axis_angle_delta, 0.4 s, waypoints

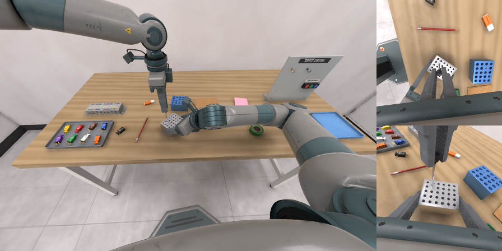R 540 -21 34, 56 48 -67, 65 -76 0, 95. L 543 10 144, 0 1 -100, 99 -12 0, 14. Camera 132 -15 493, 64 -12 -76, -18 -98 0

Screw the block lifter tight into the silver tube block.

right position: -0.1 0.0 0.0; rotation: -0.42 0.85 0.31 0.1; gripper: 8.8
left position: 0.0 -0.1 0.0; rotation: -0.01 0.01 -1.00 46.5; gripper: 0.8
